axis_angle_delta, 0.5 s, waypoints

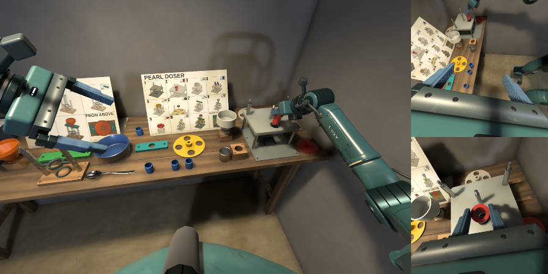R 670 -378 185, 73 4 -69, 5 -100 0, 40. L 407 172 372, 27 -69 -67, -95 -6 -32, 110. Base. Camera 113 -8 579, 74 -7 -67, -10 -99 0

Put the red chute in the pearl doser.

right position: -0.1 0.0 -1.5; rotation: -0.78 -0.63 0.05 0.7; gripper: 3.0
